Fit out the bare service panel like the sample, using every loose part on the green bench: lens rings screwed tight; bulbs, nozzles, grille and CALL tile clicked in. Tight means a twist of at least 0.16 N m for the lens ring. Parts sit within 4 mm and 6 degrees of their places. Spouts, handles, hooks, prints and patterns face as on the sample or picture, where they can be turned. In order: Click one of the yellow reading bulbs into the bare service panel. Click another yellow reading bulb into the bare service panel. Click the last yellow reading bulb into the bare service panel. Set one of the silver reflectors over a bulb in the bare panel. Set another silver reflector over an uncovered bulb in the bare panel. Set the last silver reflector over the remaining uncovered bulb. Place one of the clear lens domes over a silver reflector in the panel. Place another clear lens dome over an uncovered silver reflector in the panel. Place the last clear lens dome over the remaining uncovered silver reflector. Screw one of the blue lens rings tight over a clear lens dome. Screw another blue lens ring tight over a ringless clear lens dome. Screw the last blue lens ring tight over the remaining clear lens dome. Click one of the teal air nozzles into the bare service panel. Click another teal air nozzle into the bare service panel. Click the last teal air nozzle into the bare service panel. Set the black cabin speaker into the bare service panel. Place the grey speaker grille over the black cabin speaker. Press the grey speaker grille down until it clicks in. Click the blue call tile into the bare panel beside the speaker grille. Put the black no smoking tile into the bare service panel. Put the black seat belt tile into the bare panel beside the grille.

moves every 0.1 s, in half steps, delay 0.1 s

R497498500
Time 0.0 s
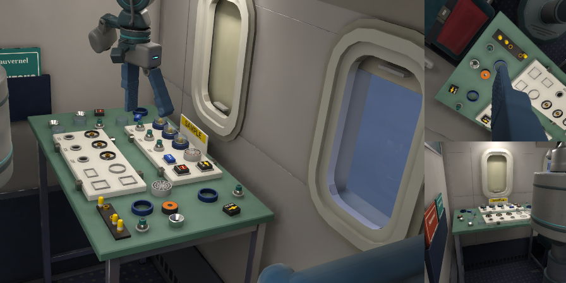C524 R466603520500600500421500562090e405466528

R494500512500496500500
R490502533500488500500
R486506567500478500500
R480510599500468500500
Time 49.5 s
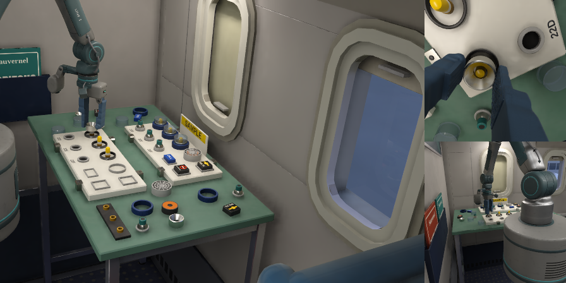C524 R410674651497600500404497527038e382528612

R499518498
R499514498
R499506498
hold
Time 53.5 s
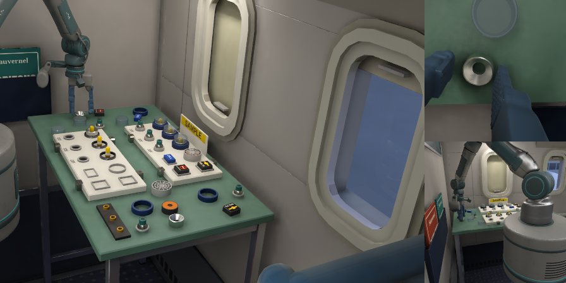C524 R389681696497600499402497480049e370545639

R502506498
hold
hold
R500496498500500500490
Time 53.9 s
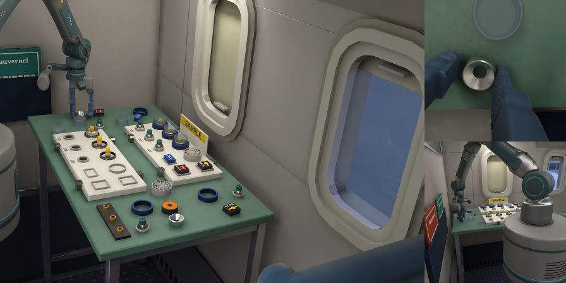C524 R389683696497600499402497480045e371545639

hold
hold
hold
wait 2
R498478498
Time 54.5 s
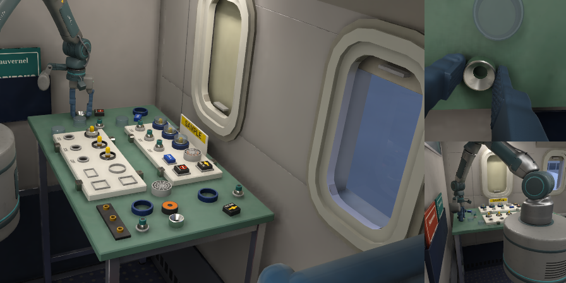C524 R390683696497600499402497480038e371546639

R499454494
R509428477
R520420453
R536434424
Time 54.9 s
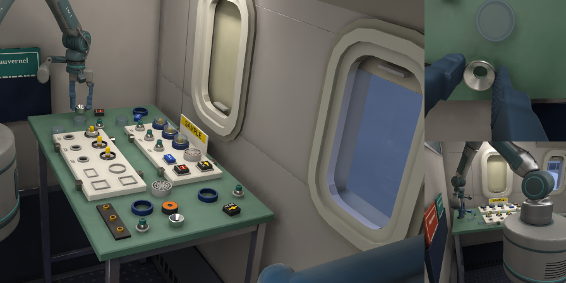C524 R391671692497600499402497480038e370537632

R546460397500500500500
R551482384
R554490380
R554494381
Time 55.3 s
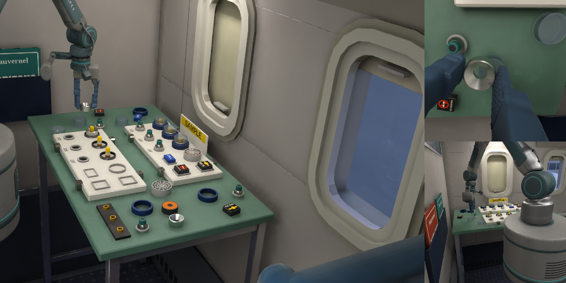C524 R401666671497600500402497480038e374528618

R554496381
R553496383
R552496382
R551498384
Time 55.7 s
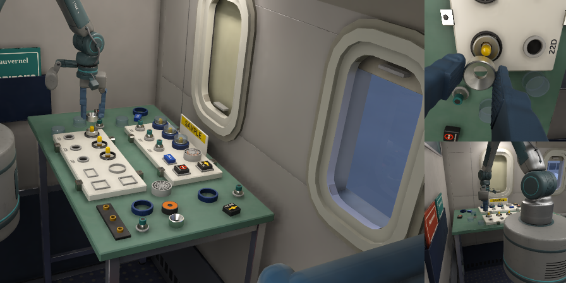C524 R412666648496600500402497480038e379523606

R547502391
R539506414
R526510442
R514508472
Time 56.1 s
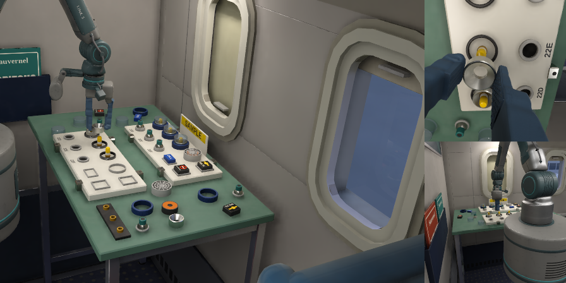C524 R420667631497600500402497480038e384522598

hold
R498498498
hold
hold
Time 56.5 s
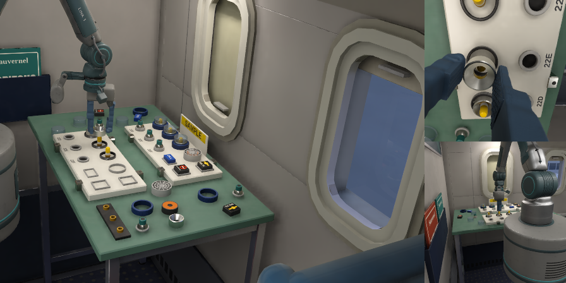C524 R421668629497600499402497480038e384522598

R500502500
R500506500
R500514500
R498518498
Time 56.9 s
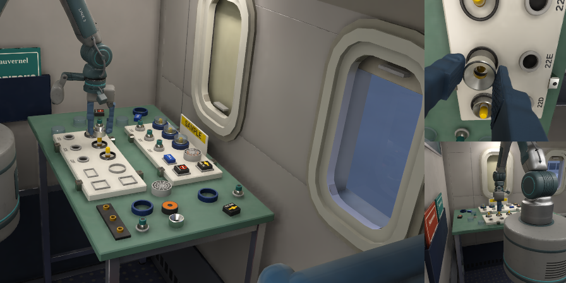C524 R421669630497600499402497480038e385523599

R498522498
R498522498
R498524498
R498524500
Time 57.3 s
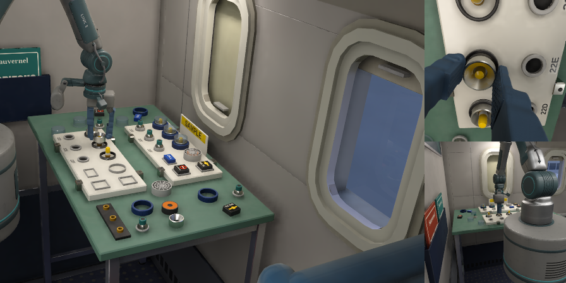C524 R421674630497600499402497480038e389526602

R498520500
R498514500
hold
R498500498
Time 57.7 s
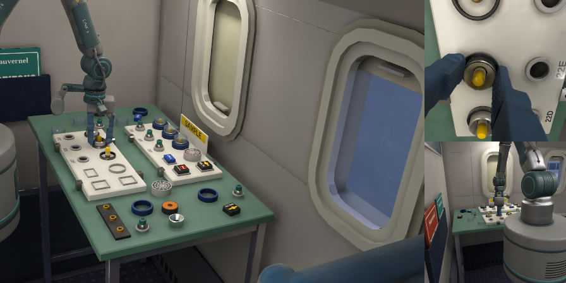C524 R421678630497600499402497480038e391528603

hold
hold
R500500498500500500510
R500500498500500500508
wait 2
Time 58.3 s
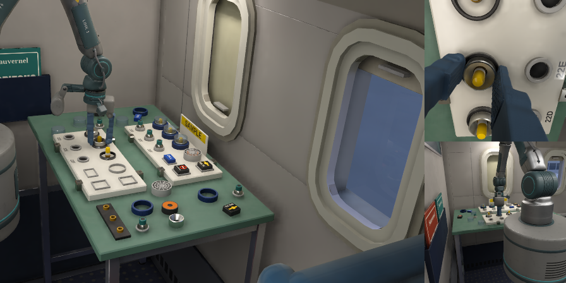C524 R421678630497600499402497480046e391528603

R498500498
R496498497
R495498497
hold
hold
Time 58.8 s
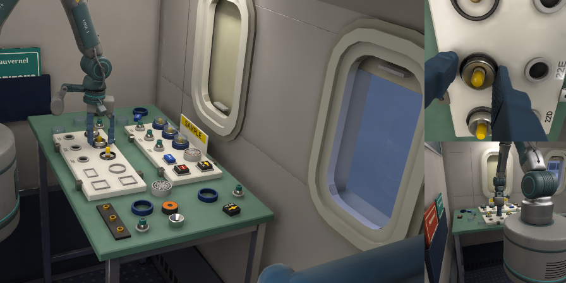C524 R420678629497600499402497480046e390528603

hold
R498478500
R503456495500500500504
R518440473500502500500
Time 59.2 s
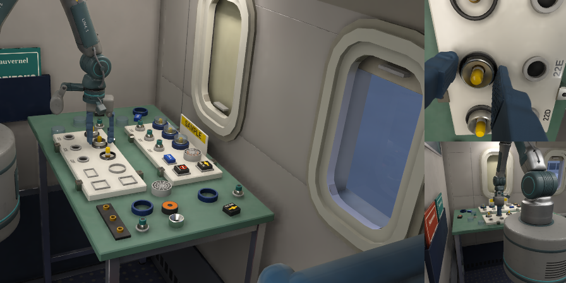C524 R420674629497600499402497480048e388525601

R538444447500504500500
R557466420500508500500
R570490404500510500500
R574508394500510500500
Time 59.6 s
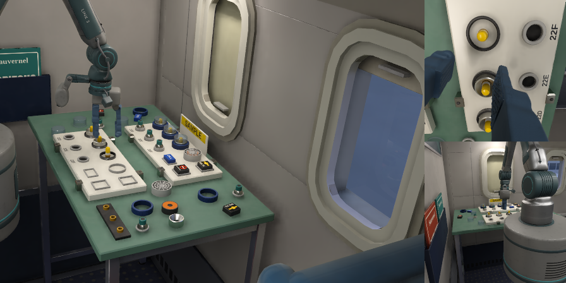C524 R430667615496600500401496484050e389522590

R576512393500510498500
R575512392498510498500
R574512393498512498500
R576512394498512498500
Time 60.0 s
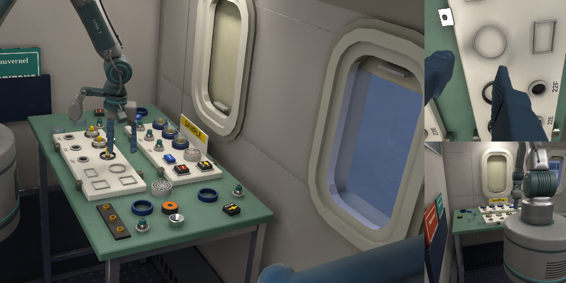C524 R446669594497600501400497491050e398525580

R576512394498510500500
R576512393498510500500
R576512394498510498500
R576514395498510498500
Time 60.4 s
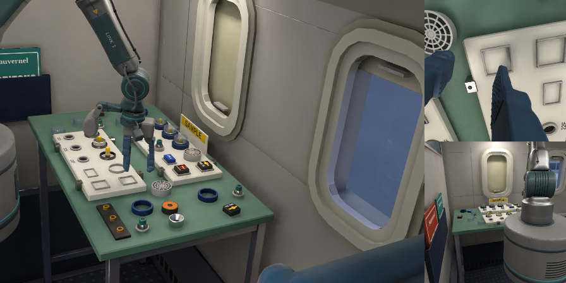C524 R461672573496600501400496498050e408530568

R576512395498510498500
R576512394498510498500
R576512395498510498500
R575512398498510498500
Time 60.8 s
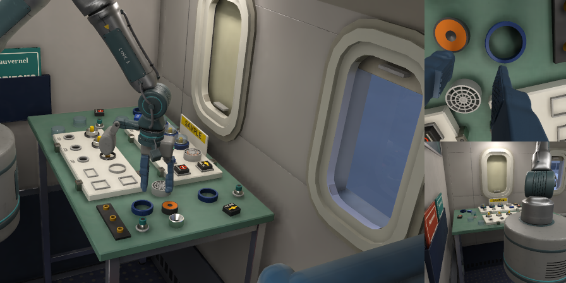C524 R476675552496600502400496505050e416539557

R569512405498510498500
R555510424498508498500
R538508447498506498500
R518504474
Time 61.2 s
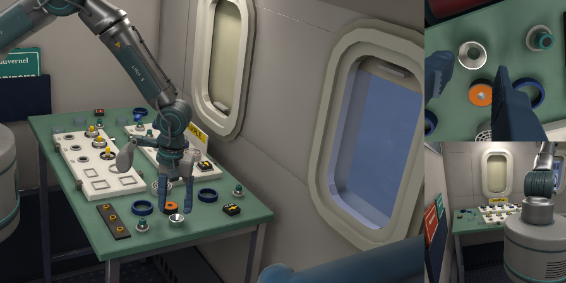C524 R488677536496600501401496511050e422547548

R505500491
hold
hold
hold
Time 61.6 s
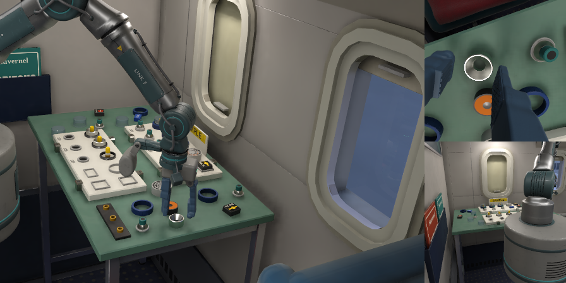C524 R489677534497600501401497511050e423548548

hold
R496496504
hold
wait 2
R500504500
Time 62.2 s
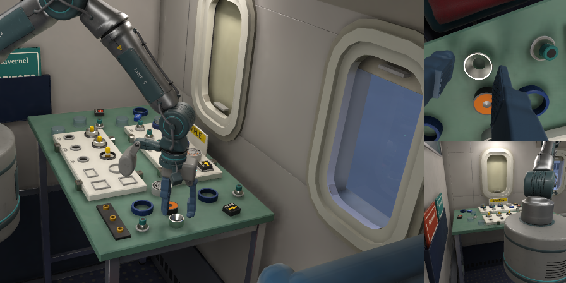C524 R489677535497600501401497511050e423547548

R502512498
R500520498
R498522500500500500494
R500518502
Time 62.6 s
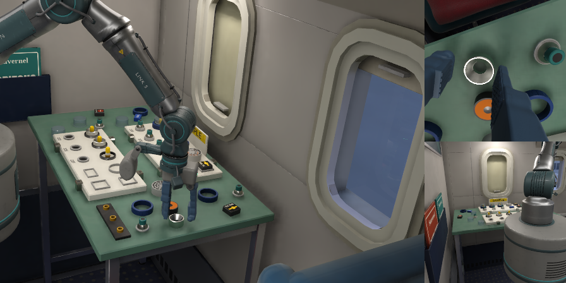C524 R489681535497600501401497511050e424550548

R502512502
R502506500
hold
hold
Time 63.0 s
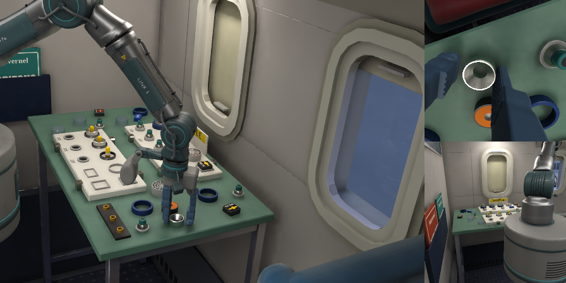C524 R490683535497600501401497511044e426552548

R498496500500500500491
hold
hold
hold
R493478507
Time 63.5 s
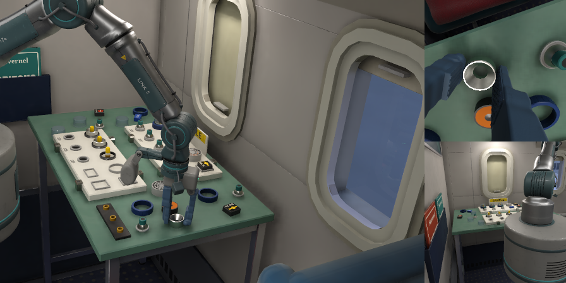C524 R490683535497600501401496511038e426552547

R484458518
R463442546
R442446575
R426458597
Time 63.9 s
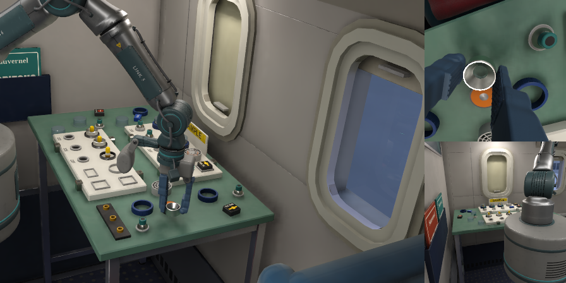C524 R484674543497600501401497511038e419542553

R419472606
R415482608
R415484608500500500500
R417484608
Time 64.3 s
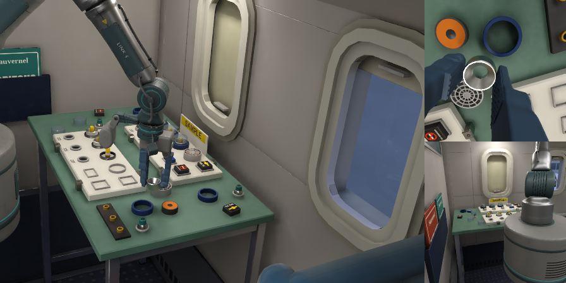C524 R468670564497600500401498511038e410532564

R417482608
R417482608
R415484608
R415484608
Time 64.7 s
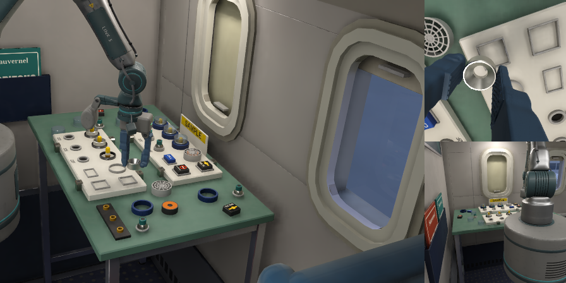C524 R452667585498600500401498511038e400525575

R417484608
R419488606
R425494599
R440506577
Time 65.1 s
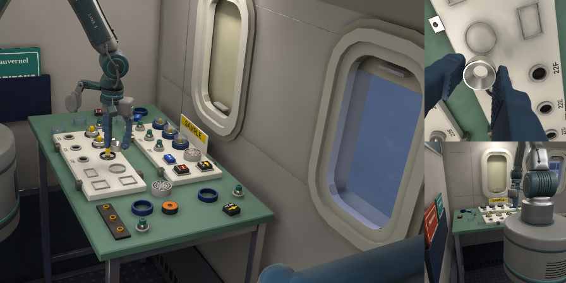C524 R436666606498600500401498511038e390521585

R462514553
R481514524
hold
hold
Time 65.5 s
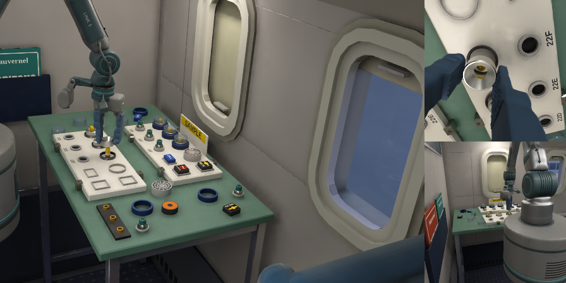C524 R431668613497600500401497511038e390522589

hold
hold
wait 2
R500498498
hold
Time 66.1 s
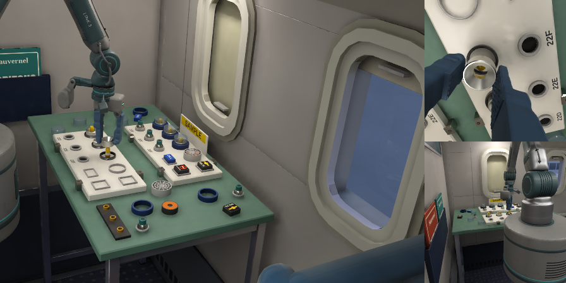C524 R431668613497600501401497511038e390522589

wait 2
R500502500
R500506500
R498512498
R498518498
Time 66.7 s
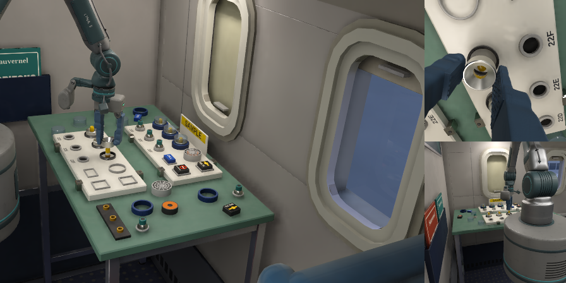C524 R431669613497600501401497511038e391523590

R498524498
R500524500
R498524498
R498522498
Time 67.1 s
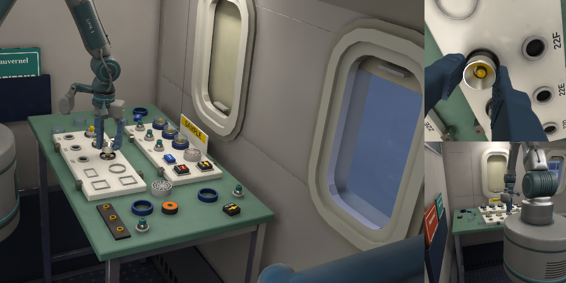C524 R431674613497600500401497511038e395526592

R498518498
R498514500
hold
hold
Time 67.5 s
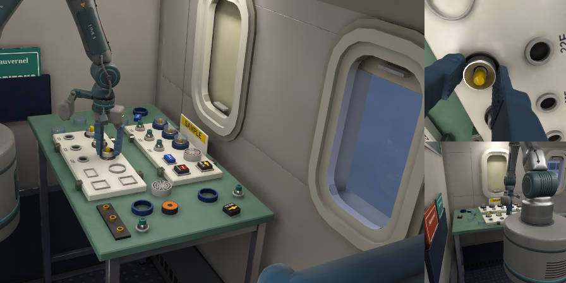C524 R431678613497600501401497511038e397527593

R498500500500500500508
hold
hold
hold
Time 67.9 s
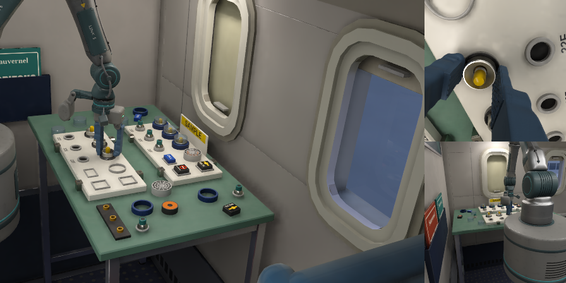C524 R431678613497600500401497511046e397527593

hold
R496500500
hold
R494500501
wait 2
R496480500
R492460505500502500512
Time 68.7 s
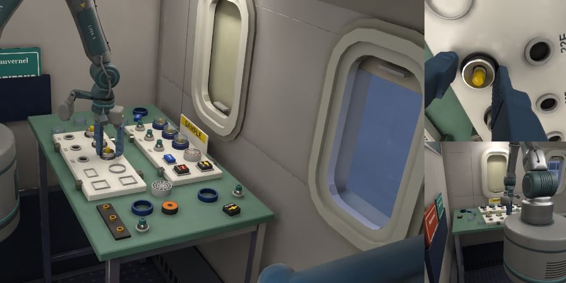C524 R431677613497600500401497511046e396527593

R483442530500512500500
R470440558500522500500
R460456586498532500500
R450476601498538500500
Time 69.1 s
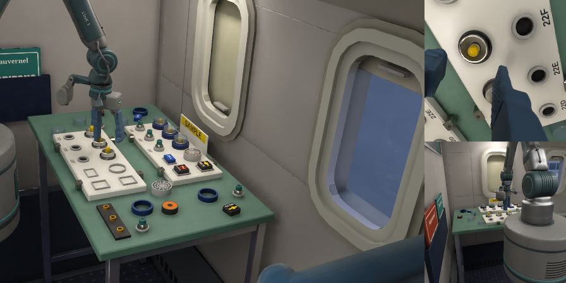C524 R426666623498600500403498524058e386521594

R445492609500540500500
R445498610499542498500
R446500611500542500500
R446500612502542499500
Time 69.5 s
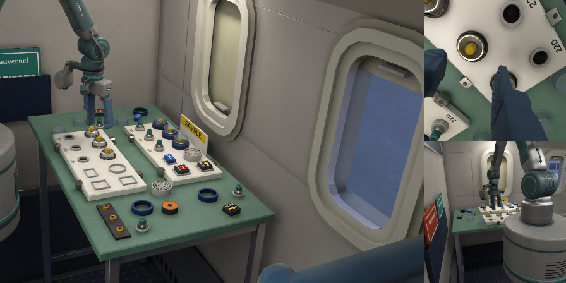C524 R415665645499600499414499551058e380523605

R447500610502542499500
R446500608502542499500
R446502608502542499500
R448506609503540500500
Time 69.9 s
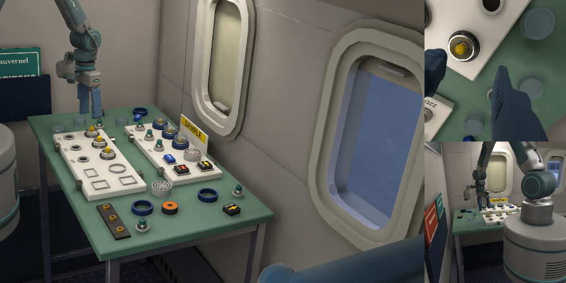C524 R404666667500600499432501574058e374527616

R450520604503538500500
R456534590502534501500
R469544559502524501500
R485542528503512499500
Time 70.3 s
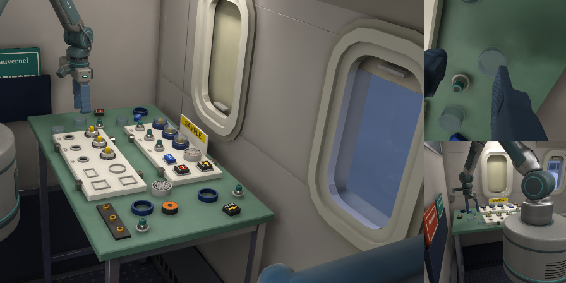C524 R395672685500600499451501587058e371535628

R496526507
hold
hold
R499498497
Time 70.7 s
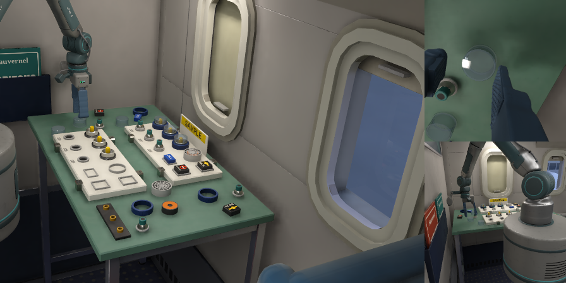C524 R395675686500600500452500588058e371537631

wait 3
R500498496
hold
hold
R499496497
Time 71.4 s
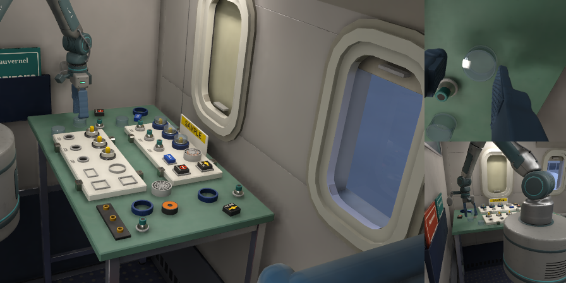C524 R395675686500600500452500588058e372537631

hold
hold
R496506500
R493514501
R493524501
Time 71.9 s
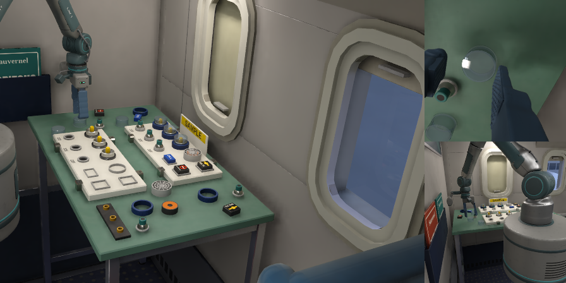C524 R394677686500600500452500588058e372538632

R496526498500500500494
R500524496
R501518494
R501508494
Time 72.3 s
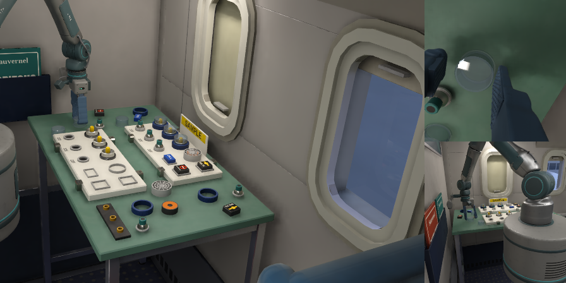C524 R394682686500600500452500588058e373541634

R500502496
hold
R501498498500500500491
R499498497
